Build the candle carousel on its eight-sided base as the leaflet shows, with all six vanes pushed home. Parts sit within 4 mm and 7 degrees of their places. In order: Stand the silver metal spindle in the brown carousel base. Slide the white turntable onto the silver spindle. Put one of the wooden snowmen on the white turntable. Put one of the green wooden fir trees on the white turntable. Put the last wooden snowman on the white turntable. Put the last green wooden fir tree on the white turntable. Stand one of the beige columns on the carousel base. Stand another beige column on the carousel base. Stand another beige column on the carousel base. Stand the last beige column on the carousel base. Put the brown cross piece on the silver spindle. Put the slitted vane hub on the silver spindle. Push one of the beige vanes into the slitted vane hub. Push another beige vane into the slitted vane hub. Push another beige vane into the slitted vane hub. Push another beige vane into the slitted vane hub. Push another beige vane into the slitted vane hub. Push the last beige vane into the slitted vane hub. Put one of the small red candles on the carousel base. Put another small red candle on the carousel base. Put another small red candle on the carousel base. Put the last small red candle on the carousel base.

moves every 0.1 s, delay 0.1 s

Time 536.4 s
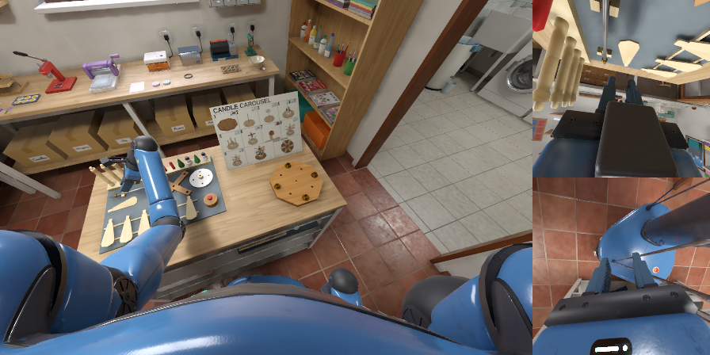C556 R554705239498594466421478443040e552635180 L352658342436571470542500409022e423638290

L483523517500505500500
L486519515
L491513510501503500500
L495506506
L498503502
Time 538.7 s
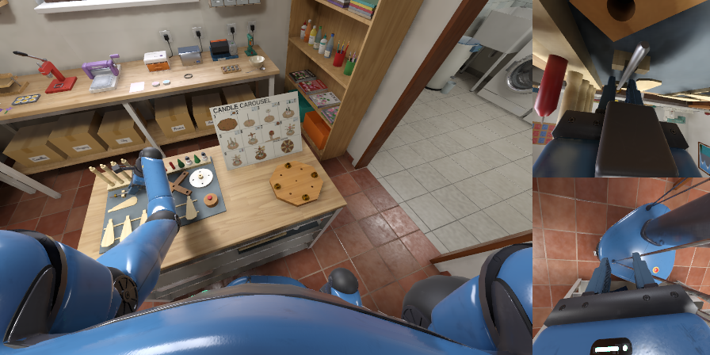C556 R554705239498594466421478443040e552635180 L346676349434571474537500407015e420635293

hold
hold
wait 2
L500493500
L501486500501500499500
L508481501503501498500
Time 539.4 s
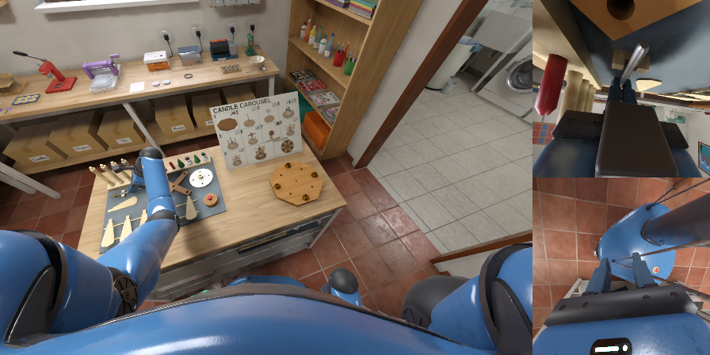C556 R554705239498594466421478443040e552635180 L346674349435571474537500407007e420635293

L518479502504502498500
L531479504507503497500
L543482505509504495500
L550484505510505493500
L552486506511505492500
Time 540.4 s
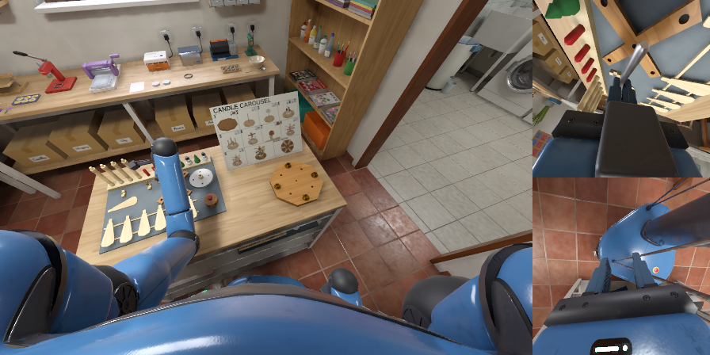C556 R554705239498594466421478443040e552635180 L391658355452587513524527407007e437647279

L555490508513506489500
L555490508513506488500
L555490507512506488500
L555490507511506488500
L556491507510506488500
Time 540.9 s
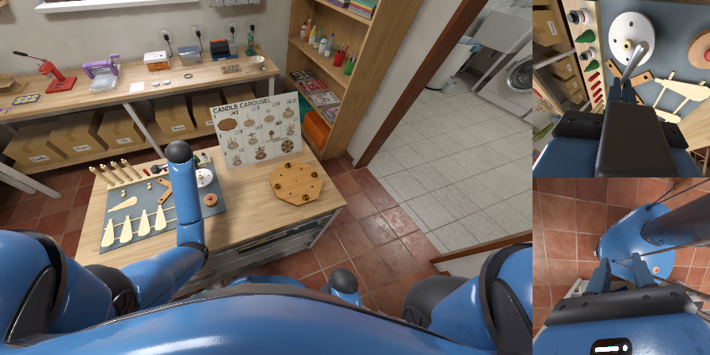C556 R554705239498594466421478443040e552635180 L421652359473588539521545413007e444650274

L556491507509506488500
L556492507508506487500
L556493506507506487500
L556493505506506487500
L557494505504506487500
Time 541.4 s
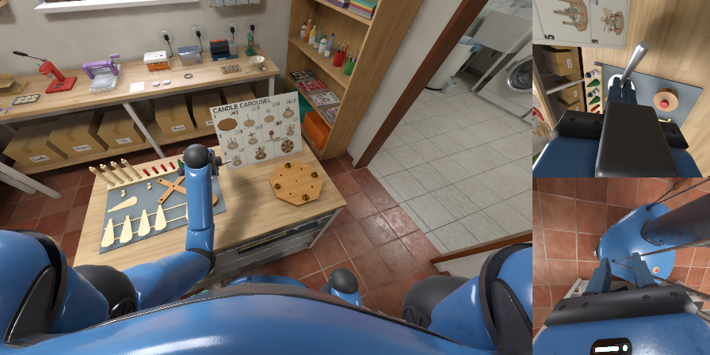C556 R554705239498594466421478443040e552635180 L452648363498584554523553418007e449651271

L557496505501505487500
L557497504499505487500
L557498503498505487500
L557499503496505487500
L557500502494504486500
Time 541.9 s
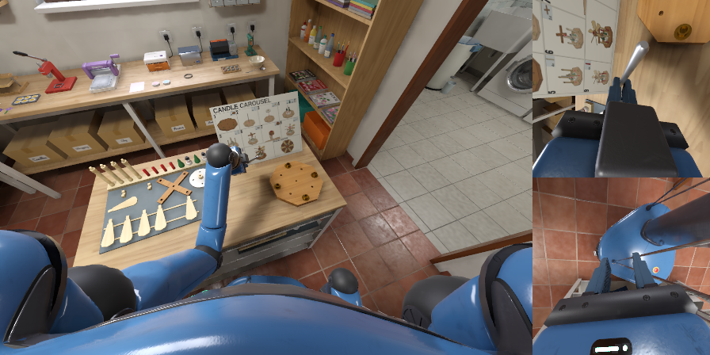C556 R554705239498594466421478443040e552635180 L483646365523582553527547416007e455649275

L556502501492504486500
L556503501491504485500
L557503501489504484500
L557504500487505484500
L554504499487505484500
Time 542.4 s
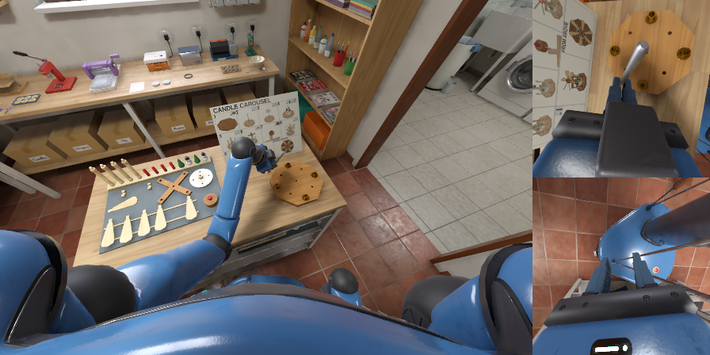C556 R554705239498594466421478443040e552635180 L514648365549580536529524407007e463644283

L549504499487505484500
L536502499490504487500
L522501499494502491500
L511501500497501495500
L505500500498501497500
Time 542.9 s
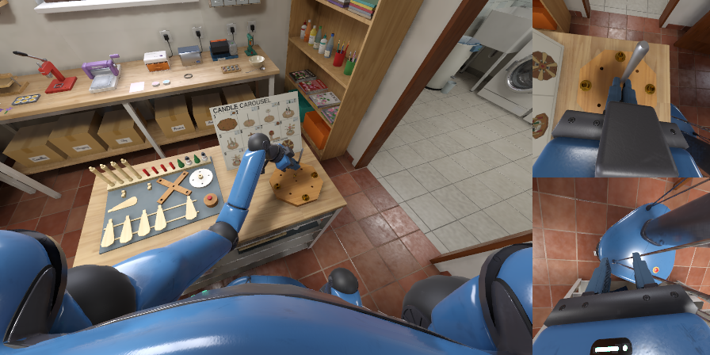C556 R554705239498594466421478443040e552635180 L533649364568571518525501403007e466641287

hold
hold
hold
hold
hold
L500504500
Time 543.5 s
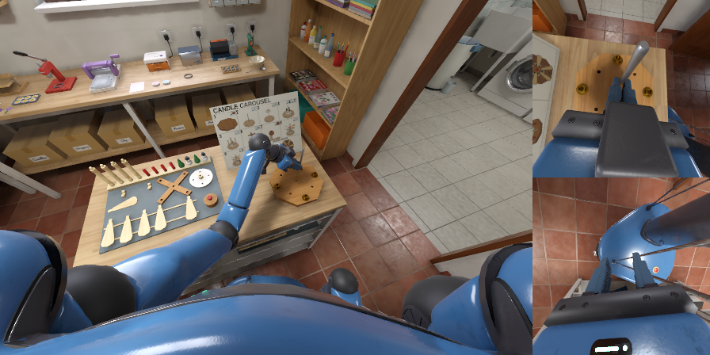C556 R554705239498594466421478443040e552635180 L534650365569570517524499403007e466641287

L500509500501500501500
L500509500
L500506500
L500506500
L500506500
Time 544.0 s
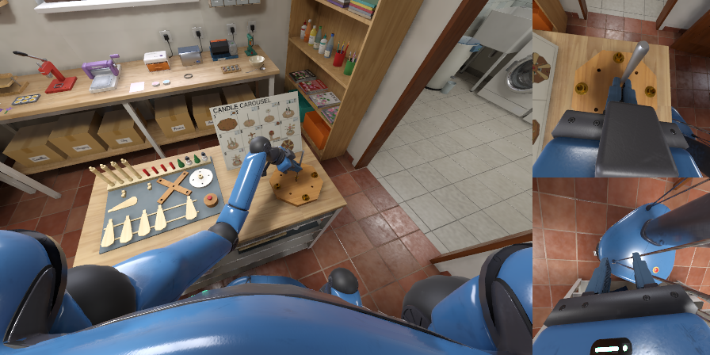C556 R554705239498594466421478443040e552635180 L534654365568571517524500403007e466642286

L500508500
L499511500
L500508500
R500500500 L500503500
hold
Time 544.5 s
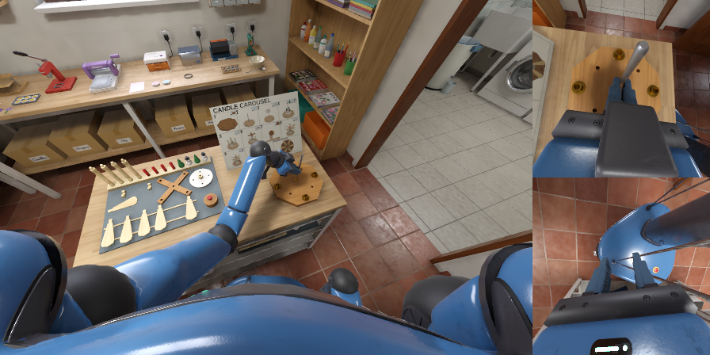C556 R554705239498594466421478443040e552635180 L534658365568571517524500403007e465643285

hold
L500500500500499500515
hold
hold
hold
hold
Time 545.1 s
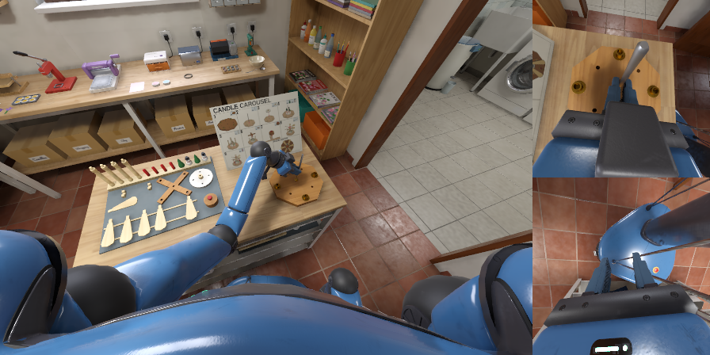C556 R554705239498594466421478443040e552635180 L534658365568571518525500403022e465643285

hold
hold
hold
L492492498
L484485497500499500514
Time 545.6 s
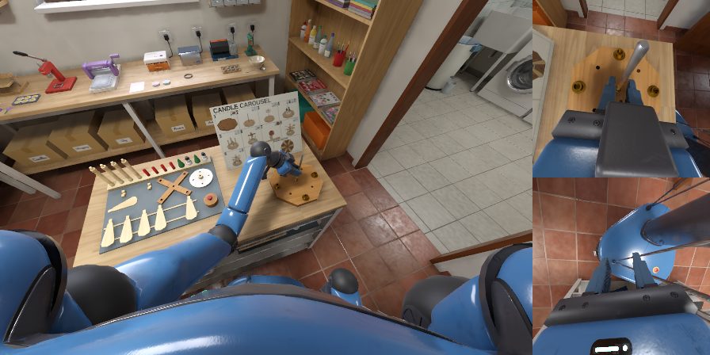C556 R554705239498594466421478443040e552635180 L534658364568571518525500403022e464643285

L475486498500493501500
L466491500499485501500
L455496502499479501500
L448501504499477502500
L445504505498477502500
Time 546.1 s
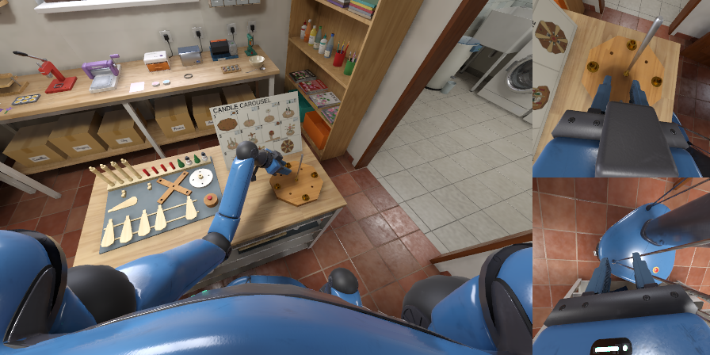C556 R554705239498594466421478443040e552635180 L512653365559573536552500415036e457648277

L444505505498477502500
L444507505499478501500
L444508505500480501500
L444508505499481501500
L444508504499482501500
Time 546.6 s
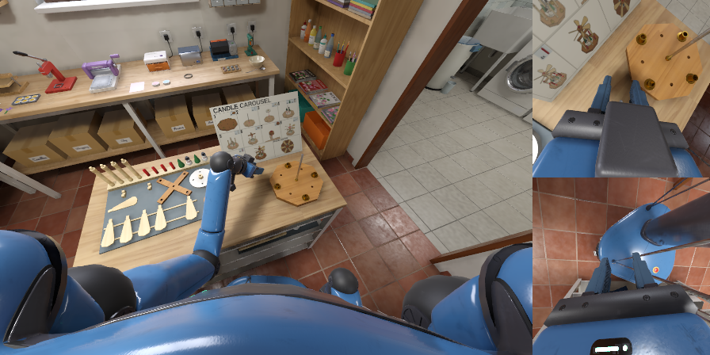C556 R554705239498594466421478443040e552635180 L484656367541574553579499439036e450652267

L444509504500483501500
L444509505500484501500
L445508504500485501500
L445508504500486501500
L445508505500488501500
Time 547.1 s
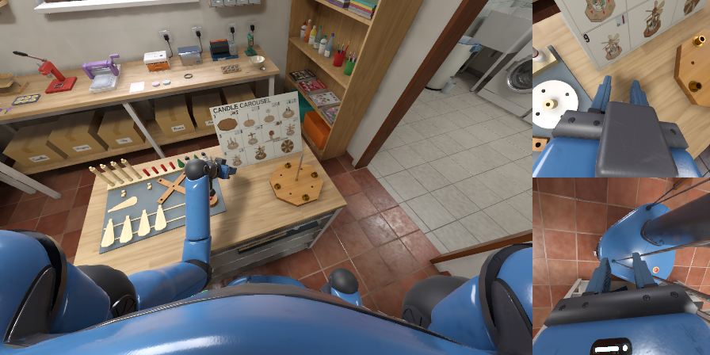C556 R554705239498594466421478443040e552635180 L453660369523575562594499466036e445654262

L446507505499489501500
L448506505500490501500
L453505504500492501500
L465504503500494500500
L478502502500496500500
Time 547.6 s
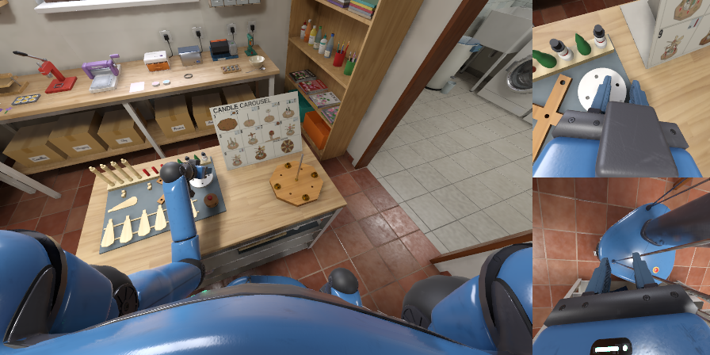C556 R554705239498594466421478443040e552635180 L426664371511575565599500483036e440653263

L489501501
L496500500
L499500500
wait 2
L500500500
hold
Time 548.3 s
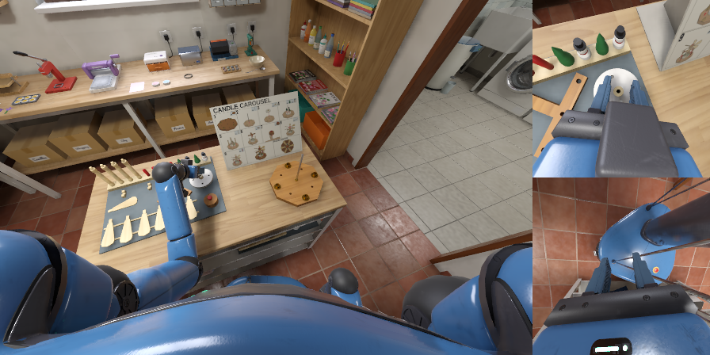C556 R554705239498594466421478443040e552635180 L421664371509575565599500486036e439653264

hold
L500505500
L500511500
L500515500
L500516499
L500514499
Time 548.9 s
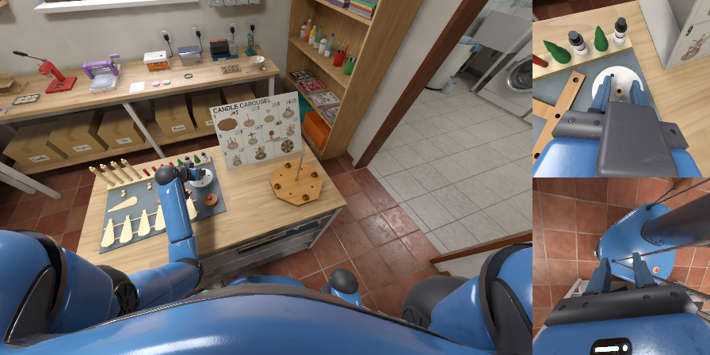C556 R554705239498594466421478443040e552635180 L421671371509576565599500485036e440653262

L500510500
L500506500
hold
hold
L500499500500500500464
hold
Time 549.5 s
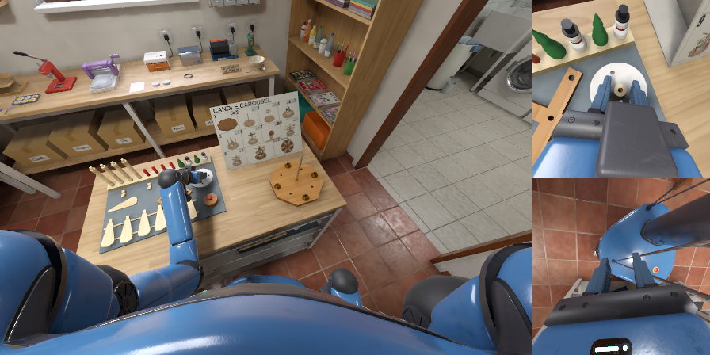C556 R554705239498594466421478443040e552635180 L421674371509575565599500485036e440654261

hold
hold
hold
hold
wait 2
L503491500
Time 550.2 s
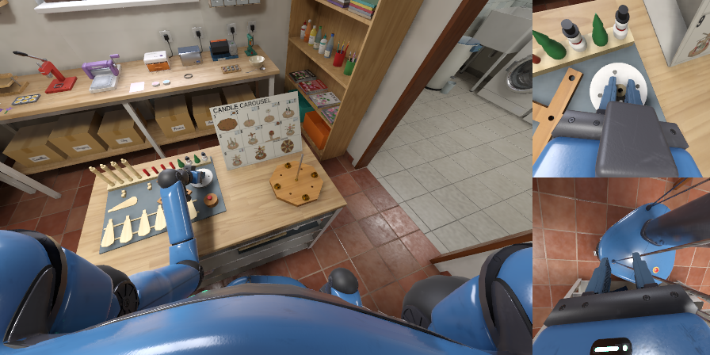C556 R554705239498594466421478443040e552635180 L421673371509576565599500485019e440654261

L508482500500499500500
L520476500500498500500
L534473500
L543472500500499500500
L547474501500498500500
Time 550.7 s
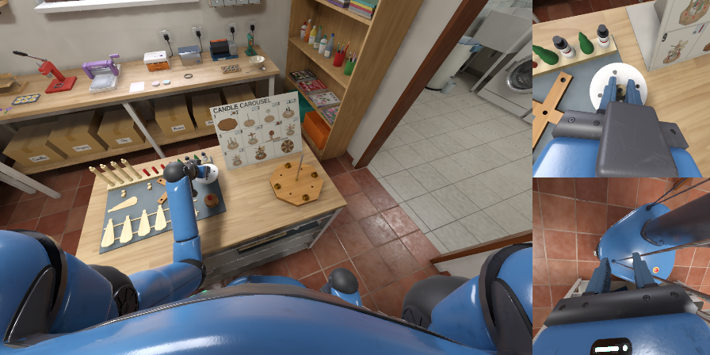C556 R554705239498594466421478443040e552635180 L437659371507576565599500489019e443653263

L549476501
L550478500500499500500
L550478500
L551478501500499500500
L551479501
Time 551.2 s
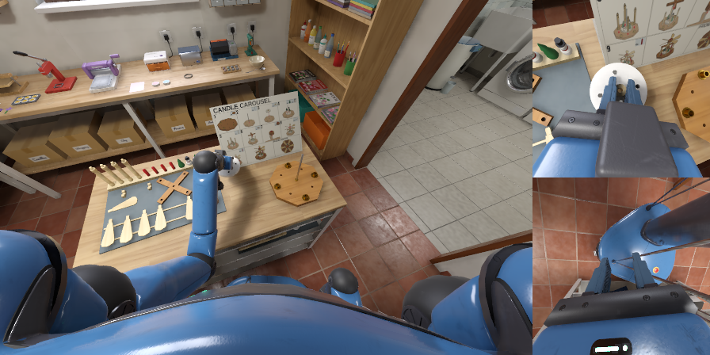C556 R554705239498594466421478443040e552635180 L462648372505575565600501491019e451651270

L550478501
L550478501500500500500
L550478502500499500500
L550477502500499500500
L549476501500499500500
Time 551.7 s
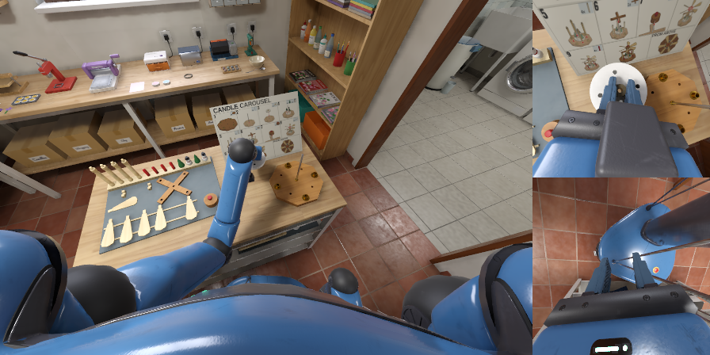C556 R554705239498594466421478443040e552635180 L490636373504576565600501493019e464645280

L549475502500499500500
L548475502500499500500
L546476502500498499500
L542478501
L531483500500499499500
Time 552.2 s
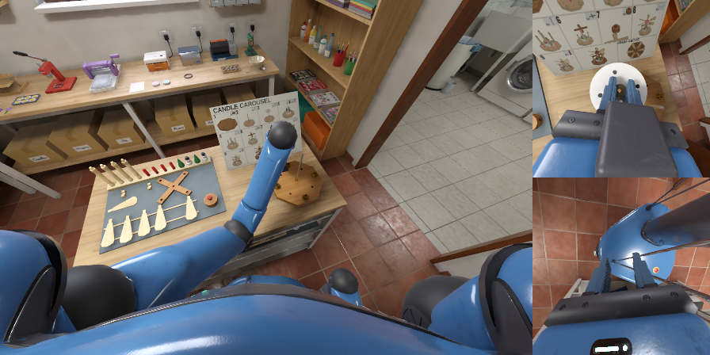C556 R554705239498594466421478443040e552635180 L516623374502576565600501496019e481634289

L519489500
L510494500
L504498500
L501499500
hold
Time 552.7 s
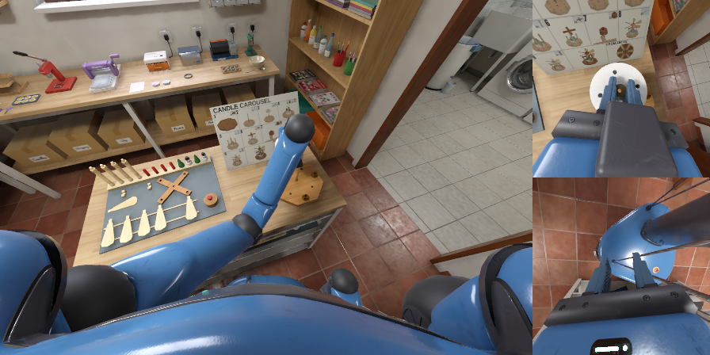C556 R554705239498594466421478443040e552635180 L522620374502576565600500496019e485631290

hold
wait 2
L508499496500499500500
L518499491
L526499487
L528501486501500501500
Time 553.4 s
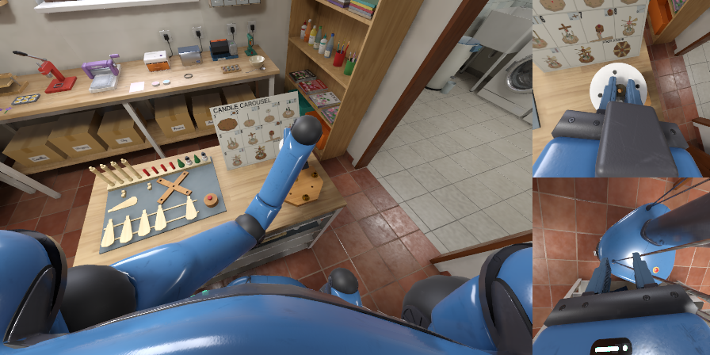C556 R554705239498594466421478443040e552635180 L529620371502576565600500497019e489630288

L521504489
L512507494
L505508497
L501507499
L500507500
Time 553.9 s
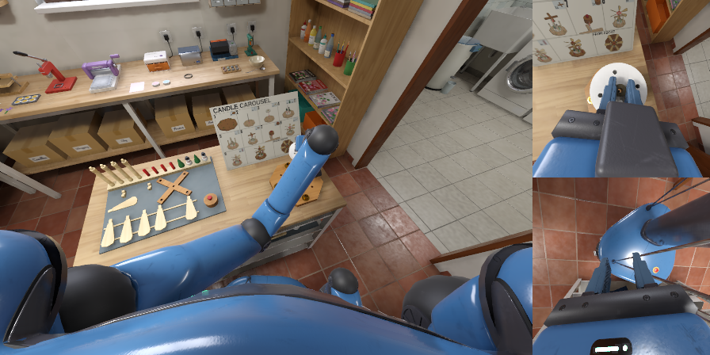C556 R554705239498594466421478443040e552635180 L535624367501575566600501497019e491631285

L500507500
L499505500
L499502500
hold
hold
L500506500
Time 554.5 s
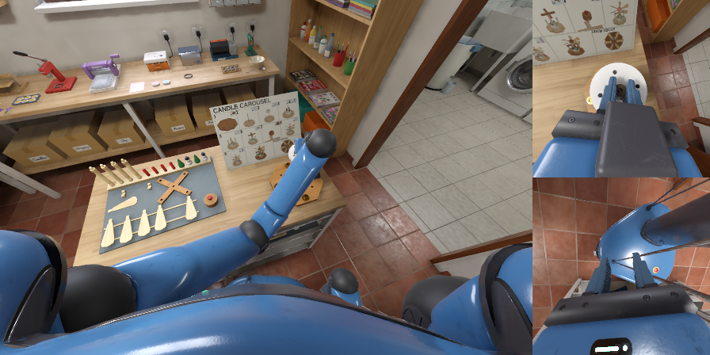C556 R554705239498594466421478443040e552635180 L535626368501575566600501497019e490632285

L500514499
L500523499
L500529500
L500535500
L499539500
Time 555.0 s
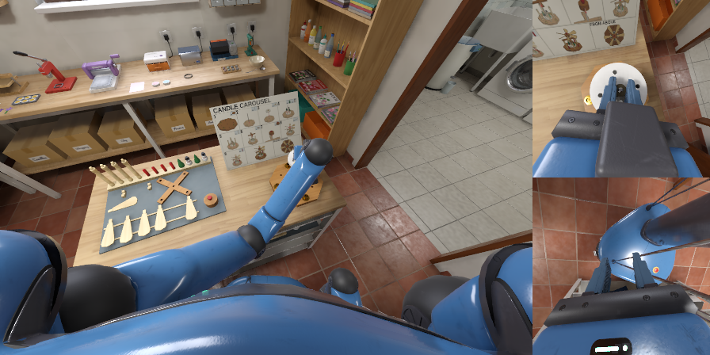C556 R554705239498594466421478443040e552635180 L535637368501575566600501497019e486637280

L499540500
L500539500
L500536500
L500531499
L500521499
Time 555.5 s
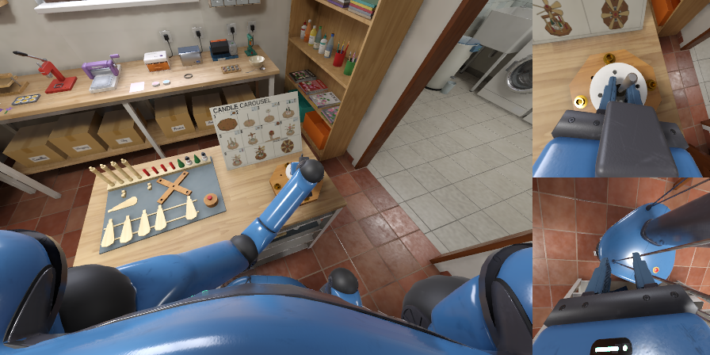C556 R554705239498594466421478443040e552635180 L535659368501575566600501497019e481642275

L500513500
L500510500
L499510500
L499508500
L500505500
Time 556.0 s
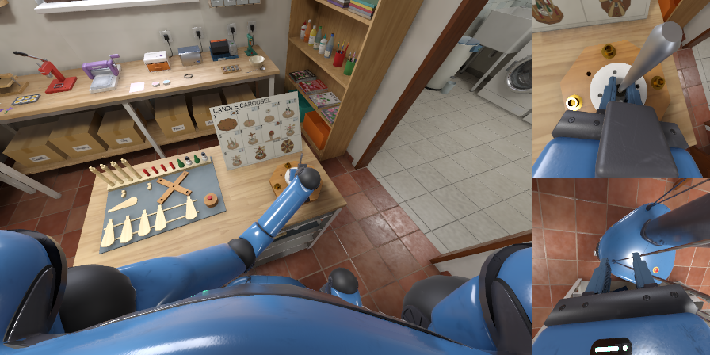C556 R554705239498594466421478443040e552635180 L535666368501575566600501497019e480643274

L500503500
L500502500
hold
hold
hold
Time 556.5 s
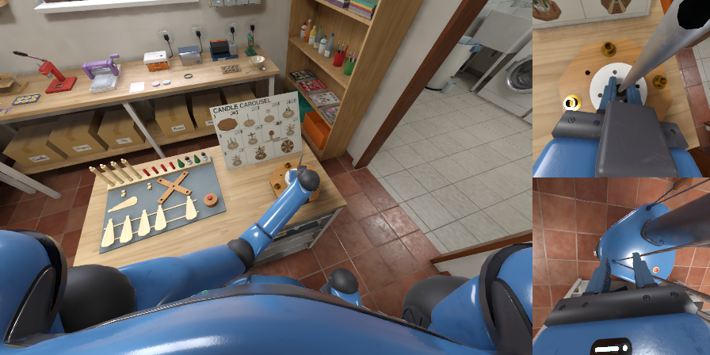C556 R554705239498594466421478443040e552635180 L535667368501575566600501497019e479643274

L500501500500500500516
hold
hold
hold
hold
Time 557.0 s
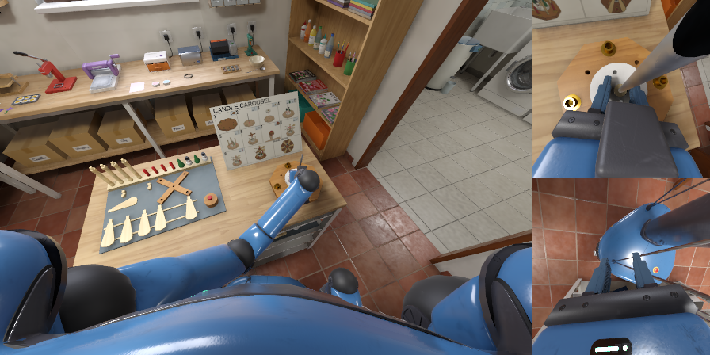C556 R554705239498594466421478443040e552635180 L535668367501575566600501497035e479643274

hold
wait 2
L499492493
L499484486499500500503
L498482479499502502500
L496485475498505503500
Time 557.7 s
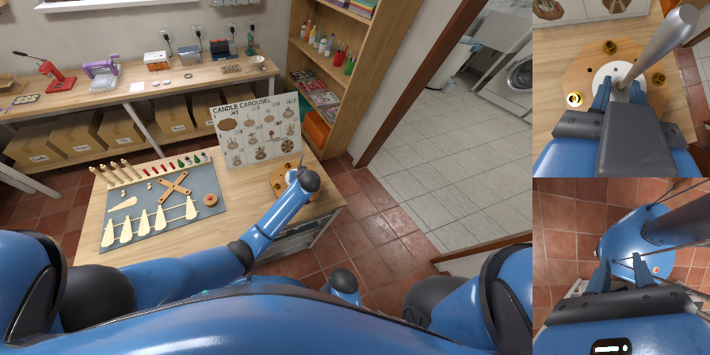C556 R554705239498594466421478443040e552635180 L534663363501576565600501497035e479644271

L487492478497505503500
L476498485497505503500
L464496495497505503500
L455490505497505503500
L452486511497506502500
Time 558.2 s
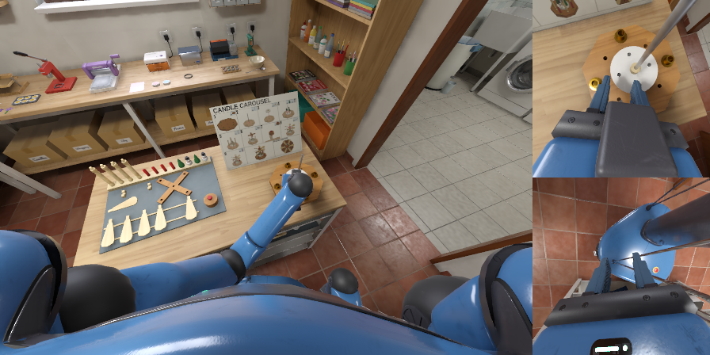C556 R554705239498594466421478443040e552635180 L522659355503579562599506486038e470649267

L452485515497506502500
L452485517496506501500
L453486519496507500500
L453487520497507500500
L453488520497508501500
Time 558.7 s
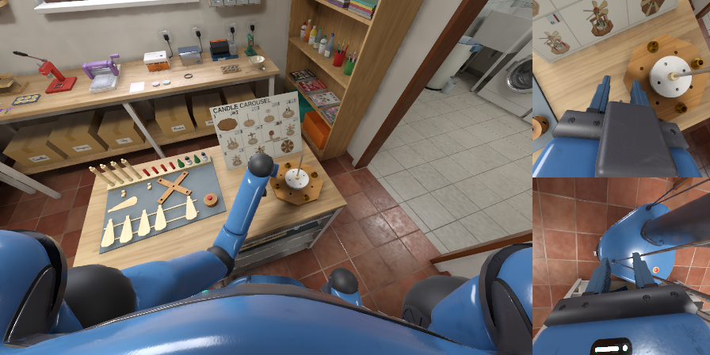C556 R554705239498594466421478443040e552635180 L495651364510583555596506473038e461649274

L453488521497509500500
L453489521497509500500
L453490521497510500500
L453491521497510500500
L452493522497510500500
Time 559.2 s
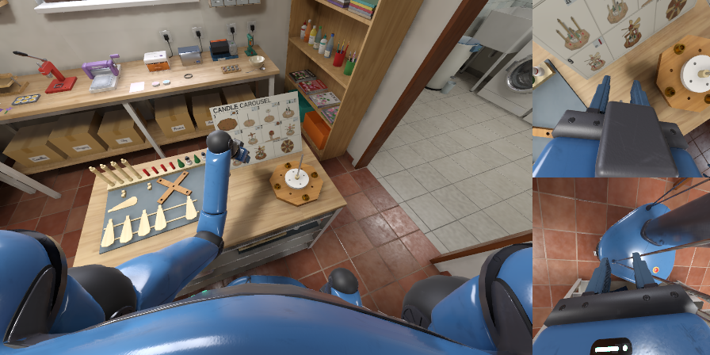C556 R554705239498594466421478443040e552635180 L469645375520586548590504456038e450644287

L452494522497511500500
L453495521497510501500
L453497521498509501500
L452501522498508500500
L452505522498508500500
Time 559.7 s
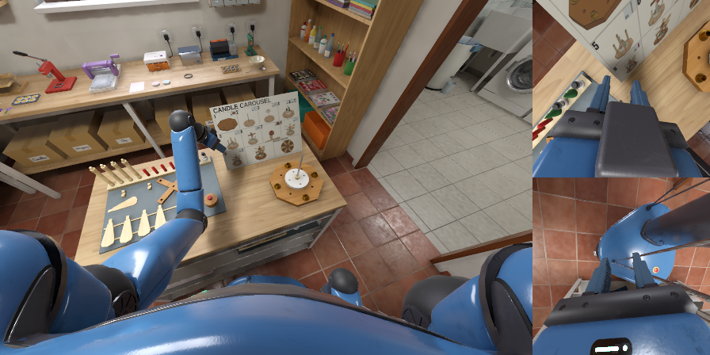C556 R554705239498594466421478443040e552635180 L443643387528588538579502439038e436634300

L456514520499507501500
L462525518499505501500
L474534513499503501500
L485538508500502501500
L495532504
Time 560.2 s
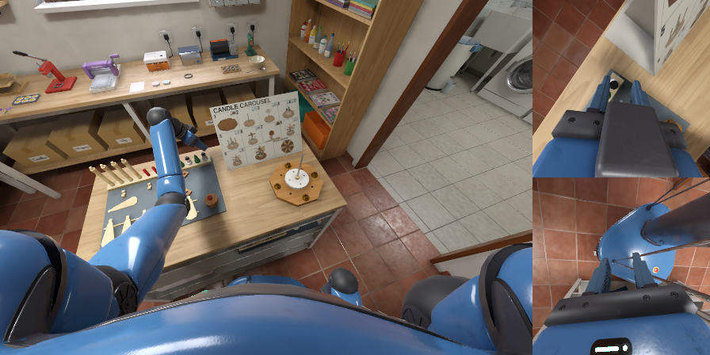C556 R554705239498594466421478443040e552635180 L423655396531589532572500431038e427627304

L501522502
L503512501
L502505500
L501501500500500500500
L500500500
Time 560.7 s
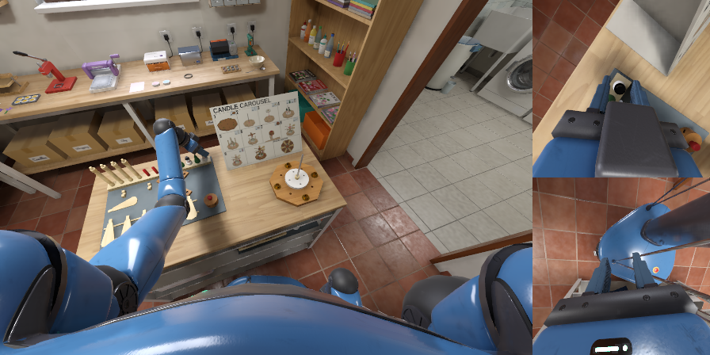C556 R554705239498594466421478443040e552635180 L422664397531589533572500431038e427628304

hold
hold
hold
L501505500
L501511501500500499500
L501515501
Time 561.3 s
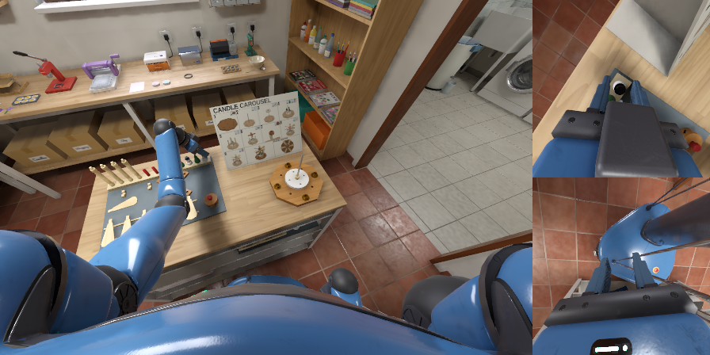C556 R554705239498594466421478443040e552635180 L423666398531589533572500430038e427628303

L500516501
L500515500
L500511499
L500506499
hold
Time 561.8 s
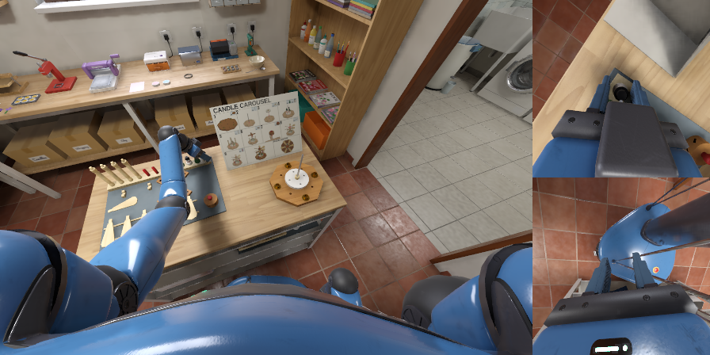C556 R554705239498594466421478443040e552635180 L423673398532589533572500430038e427629303

hold
L500499500500500500461
hold
hold
hold
hold
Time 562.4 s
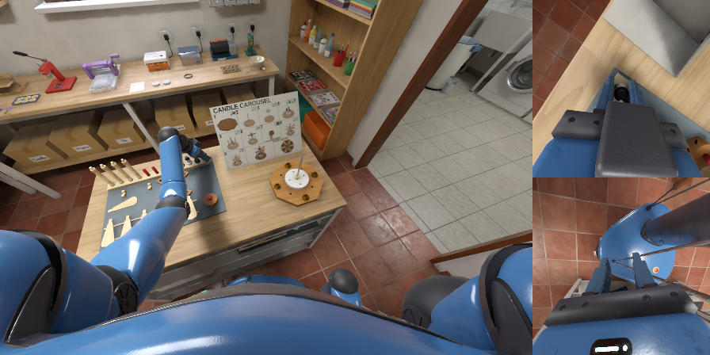C556 R554705239498594466421478443040e552635180 L423673398532589533572500430025e427629303

hold
L500490500
L501480500
L507478496
L515482490499498500500
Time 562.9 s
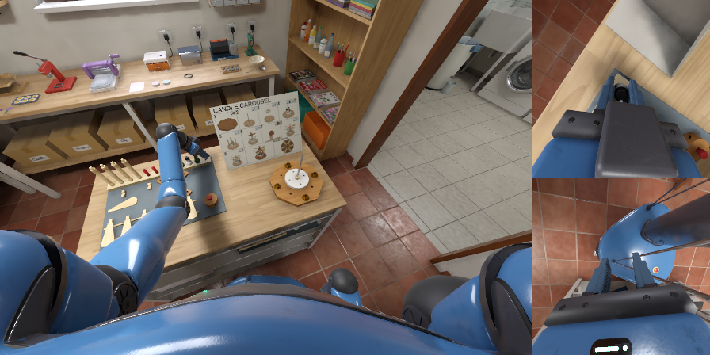C556 R554705239498594466421478443040e552635180 L424666397532589533572500431025e428629303

L526487483498497500500
L536492477498496500500
L542496473498496500500
L544498472498496501500
L544499471499495502500
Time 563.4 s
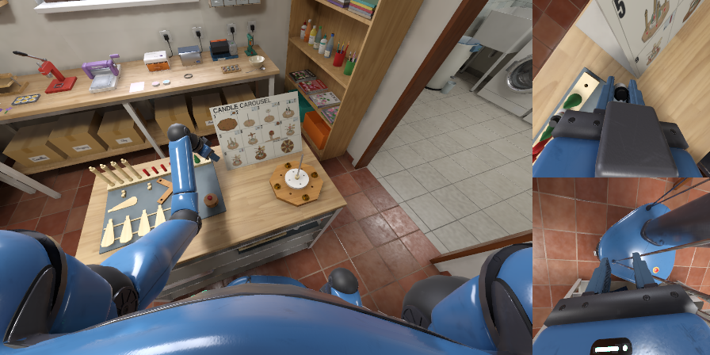C556 R554705239498594466421478443040e552635180 L443662385528590533577499436025e438640293

L543498471499494502500
L542497471499494502500
L542496472499494503500
L542494472499494503500
L542493472500493503500
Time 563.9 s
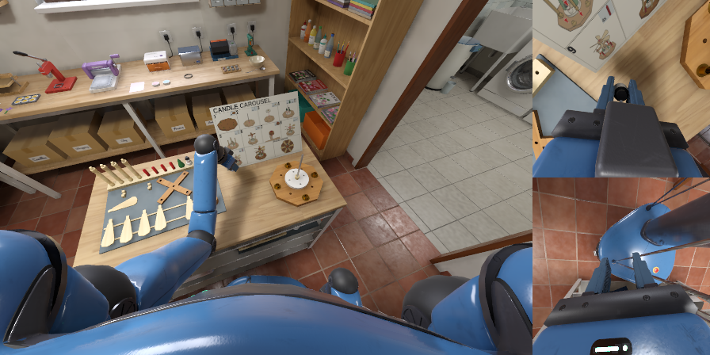C556 R554705239498594466421478443040e552635180 L467660369519592535584503446025e450647280

L542492473500492503500
L543492474501492503500
L544492476501492503500
L546493479501491502500
L547494483501490501500
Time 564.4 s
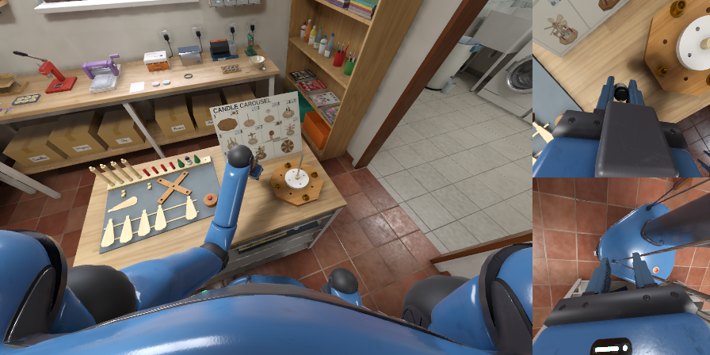C556 R554705239498594466421478443040e552635180 L491656356508592539592509461025e461649274

L548495486501490501500
L549499491501489500500
L550502496502488499500
L551505502502487497500
L550508507502486496500
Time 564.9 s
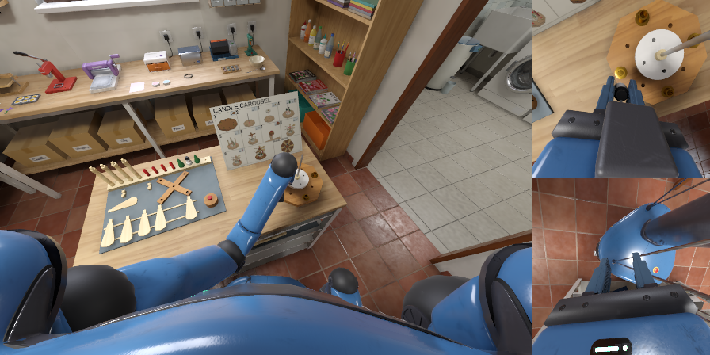C556 R554705239498594466421478443040e552635180 L518656352499591542598509483025e475644275

L545510511502486495500
L539511514502487495500
L528509512502491495500
L517506508501494496500
L508503505
